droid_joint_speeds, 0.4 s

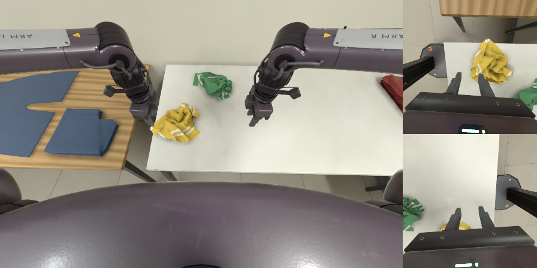R joints 111 44 -117 113 -73 9 66, 442 -189 1040, 0 0 -100, -100 0 0, 41. L joints 110 44 -116 113 -73 8 61, 442 191 1040, 0 -1 -100, 100 -9 0, 40. Torso joints 830. Base. Head 0 62. Camera 121 3 1521, 46 0 -89, 0 -100 0

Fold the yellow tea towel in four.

[0.00, 0.01, 0.00, 0.00, 0.00, 0.00, -0.01, 0.63, 0.00, -0.01, 0.00, 0.00, 0.00, 0.00, 0.01, 0.64, 0.000, 0.020, 0.113, -0.047, 0.00, 0.00]
